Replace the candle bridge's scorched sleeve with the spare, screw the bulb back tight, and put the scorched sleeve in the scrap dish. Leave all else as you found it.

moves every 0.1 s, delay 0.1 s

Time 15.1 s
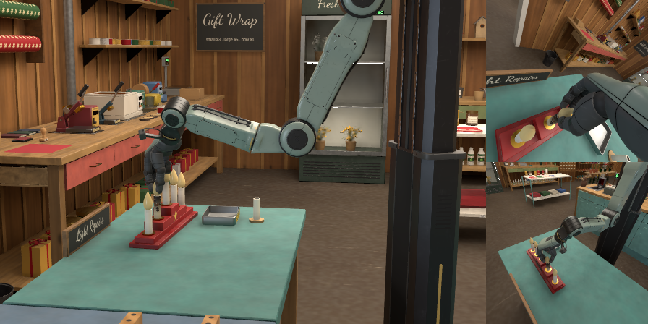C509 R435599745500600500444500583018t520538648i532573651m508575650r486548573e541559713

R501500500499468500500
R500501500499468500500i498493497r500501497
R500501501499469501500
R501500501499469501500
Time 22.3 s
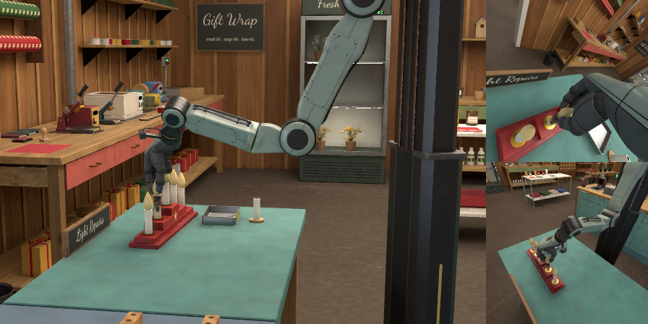C509 R435599745500600500444500583018t520538648i531574650m508575650r486549572e541559713

R500500500500468500500
R500500500500469501500r500501497
R500500501499469501500
R500500501499469500500
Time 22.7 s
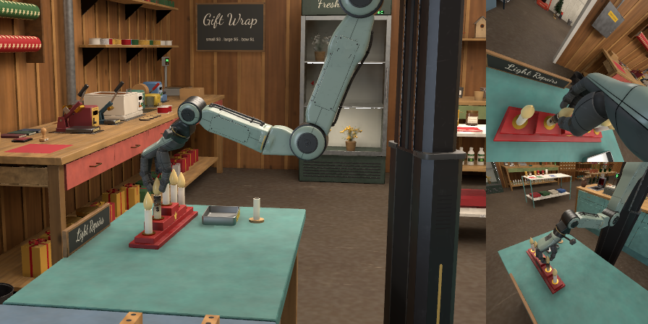C509 R435599745500600500411500546018t520538648i531574650m508575650r486550569e546561716

R500500500500469500500r500502499
R500501500500469500500
R500500500500469500500
R500500500499469500500
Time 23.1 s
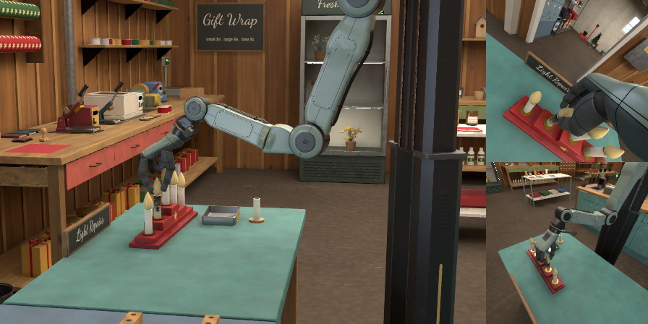C509 R436599745500600501400500494018t520537648i531574650m508575650r486552567e544559721

R500501501499467500500
R499501501500466500500
R499500500500465500500
R499501500500463499500
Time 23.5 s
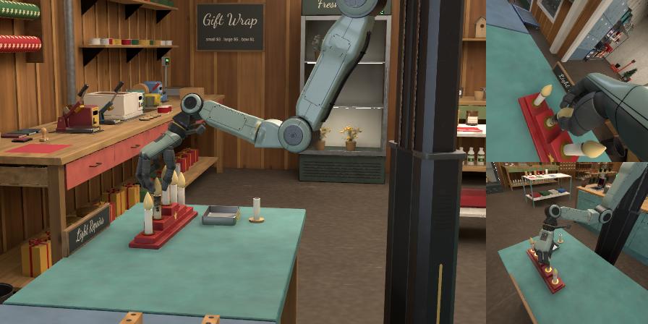C509 R436599745499600500416500445018t520537648i531574650m508574650r486552567e535554729

R499501500500461499500
R499501500499461499500
R499501500499462499500
R499501500500464499500t499512497
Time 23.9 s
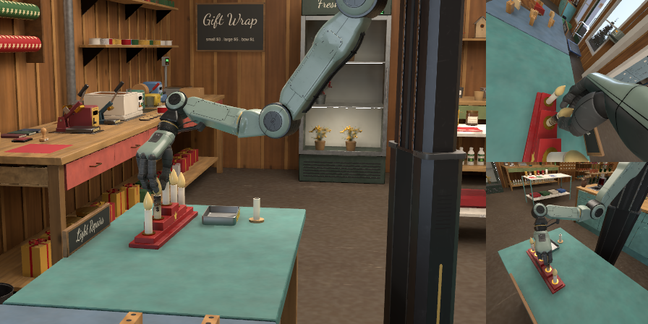C509 R435599745500600500461499408018t521537648i531574650m508574650r486552567e519543737

R499501500500468500500
R499501500500474500500
R499500499501482499500
R499500499501491499500
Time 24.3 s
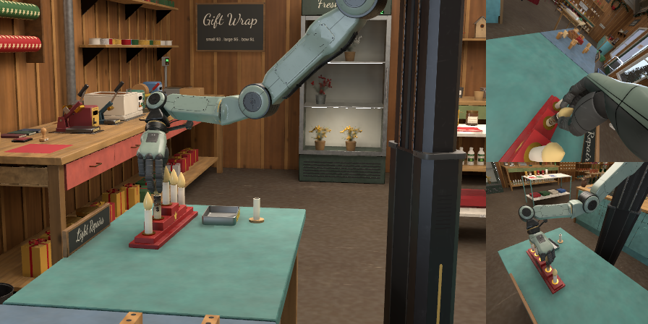C509 R435599745499600499499499400018t521537648i531574650m508574650r486552567e508532740

hold
hold
R500501500501502499500t498510497i499495499m500496498
R499501500501504499500t499504499i500498499m500498499
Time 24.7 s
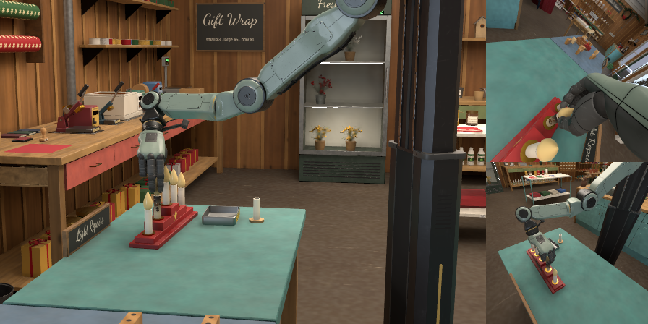C509 R435599745500600500501500400018t520537648i531574650m508575650r486552567e507531740

R500501499500509500500t501500500i500500499m500499500
R500501499500517500500t500499500i500501500m500501500
R500501500500526499500
R500501500500533500500t500499500i500501500m500502500
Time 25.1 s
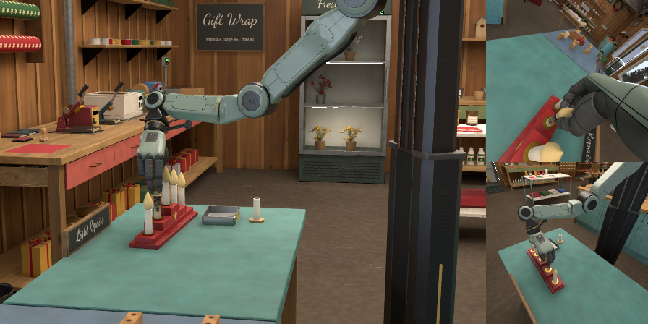C509 R435599745500600500482500402021t520535649i532575650m508575650r486552567e514538739

R501501499501536500500t501498500i500502500m500503500
R502501499501538500500t501496500i499504500m500504500
R502501499500540500500t501496500
R501501499500540500500t500498500i500503500m500502500r500499503
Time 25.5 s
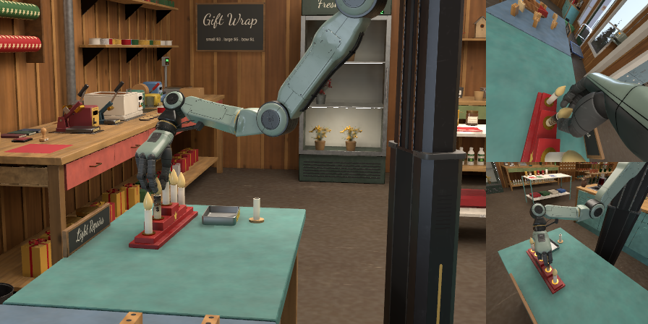C509 R435599745500600500433500426028t521532649i531579650m508579650r486552567e530551732

R500501499500537500500t499500500i500501500r500499506
R500501499500536500500r500499506
R500501500501535500500r500499506
R501500500501533500500r500498505
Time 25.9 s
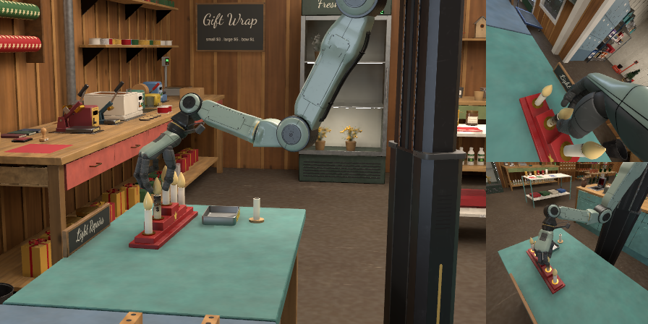C509 R435599745501600499403500475030t520531649i531580650m508580650r486551573e541558723

R501500499501531501500r500498505
R500501499501531500500
R500501499501531500500
R499500499501531500500
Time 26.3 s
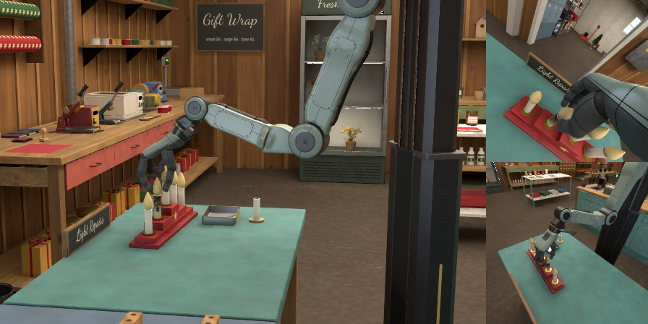C509 R436599745500600499404500528030t520531649i531580650m508580650r486548579e546561717

R499500499501531500500
R500500499501531499500
R500501499501532499500
R499501500500532499500
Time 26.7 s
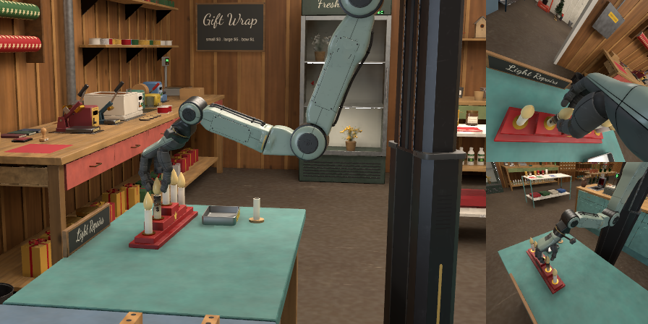C509 R436599745500600500429500570030t520532649i531580650m508580650r486548579e543560713

R499500500500533500500
R500500499501535499500
R499500499501537499500
R499500499500538499500
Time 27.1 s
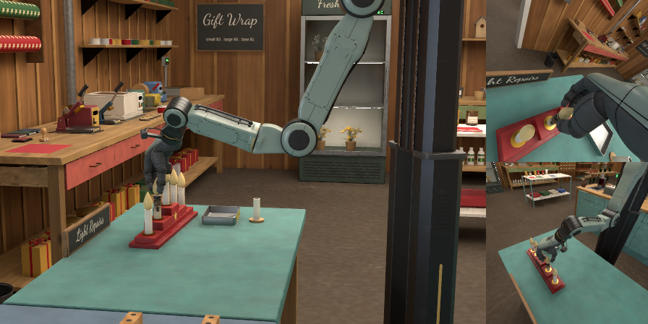C509 R435599745499600500467500594030t520532649i531580650m508580650r486548579e532556711

R499500500500539499500
R499499500500540499500
R500499500500536499500
R500499500500528499500
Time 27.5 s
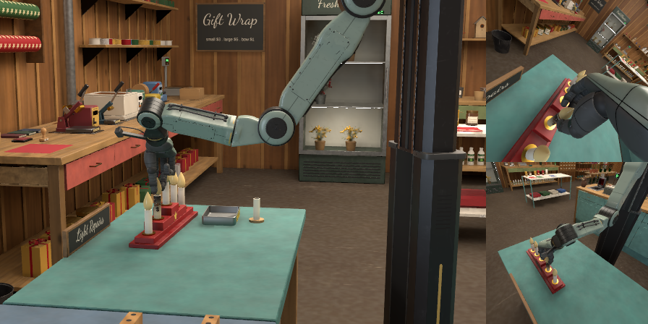C509 R435599745499600500526500597030t520532649i531580650m508580650r486548579e516546710

R500499500499518499500
hold
R501499500500501499500
hold
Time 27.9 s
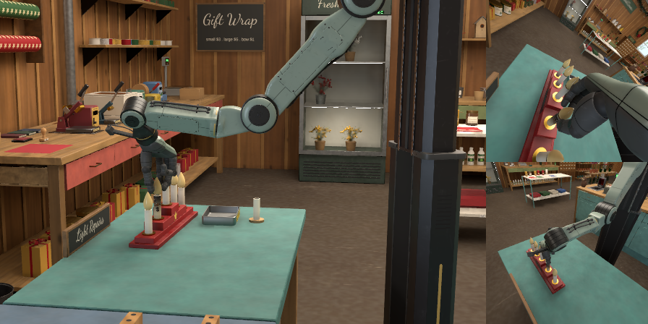C509 R435599745500600500547500588030t520532649i531580650m508580650r486548579e510541711

hold
Rt499503500i500497500m500496500
R499500500500499500500t499505500i500495500m500494500
R500500500500498500500i500495500
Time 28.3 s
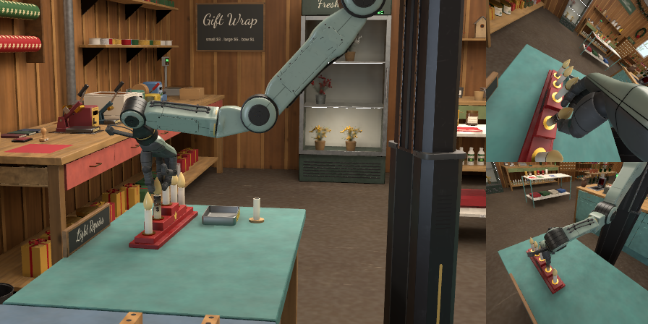C509 R435599745500600500546500589024t519534649i531578650m508577650r486548579e510541711

R500500499500497500500t500504500i500495500m500499500
R500500499500491500500t500499500i500495500
R500500499500483500500t500502500i500499500m500497499
R501501499500473500500t501507498i499497499m500494498r500500499
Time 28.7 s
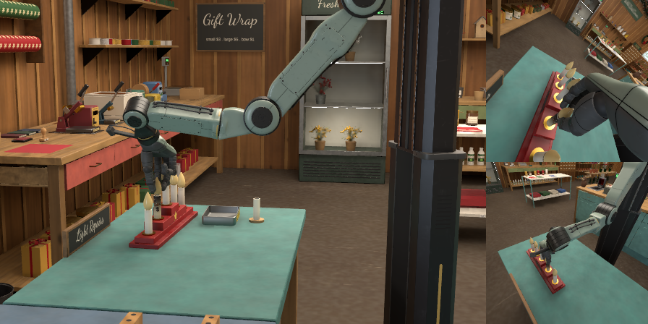C509 R435599745500600500533500594021t519536649i531575651m508576650r486548579e515545711

R501501500500464500500t501512497i499495498m499493498r500500496
R501500500499461501500t501512496i499494497m499493497
R501500500499461501500t500512497i499493498m500492498r500500496
R501500500500461501500m500492497r500500497
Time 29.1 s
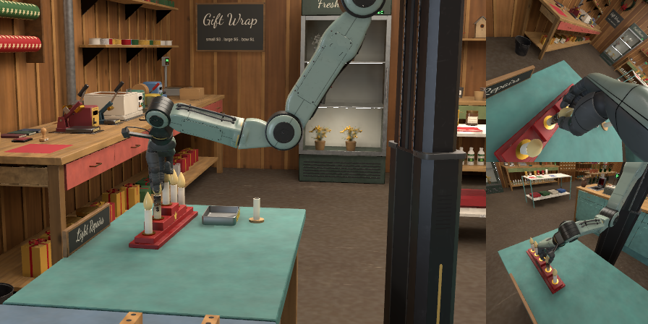C509 R435599745501600499477501597018t520538648i531574650m508575650r486548575e531555711

R501500500500462501500r500500497
R501500500500465501500m500493497r500501497
R500500500500467501500
R500501500500468500500r500501497
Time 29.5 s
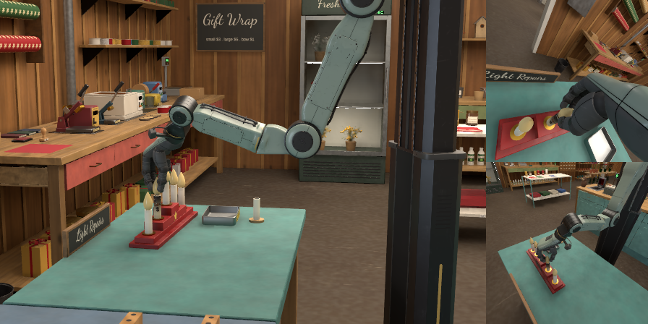C509 R435599745500600500429500571018t520537649i531573650m508574650r486549571e543560713

R501501500500468500500
R501500500499469501500r500501497
R500501500499469501500
R500501500500469500500
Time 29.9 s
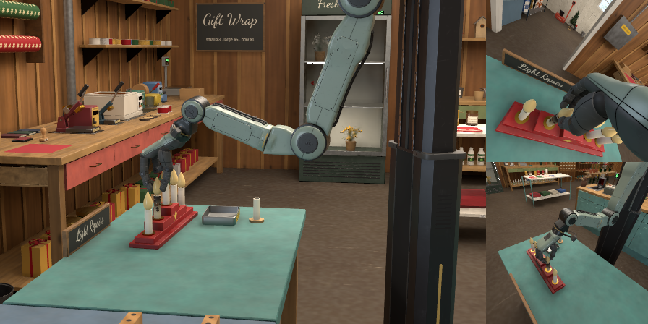C509 R435599745500600500404500530018t519537649i531573650m508574650r486550568e546561717

R500501501500469500500
R500501501499469500500i499495498r500501500
R500501501499469500500
R500501501500468500500
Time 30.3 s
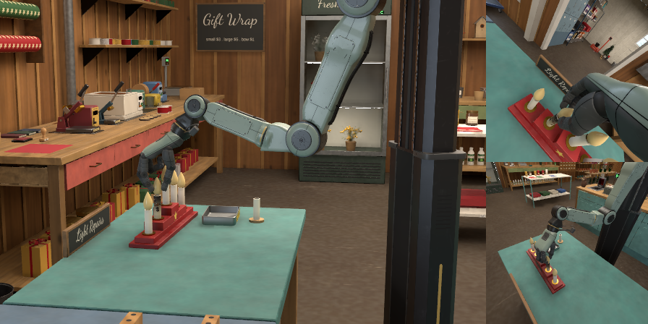C509 R436599745500600500402500482018t520537649i531573650m508574650r486551568e542559723

R500501500500466500500
R499501500500464499500
R499501501500462499500
R499501501499461500500
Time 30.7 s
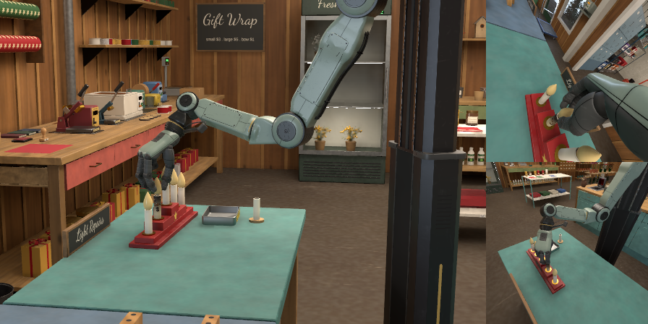C509 R436599745500600501425500433018t520537649i531573650m508574650r486551568e531552731

R499501501499461500500
R499501500500463499500
R499501500500465499500
R499501500500468499500
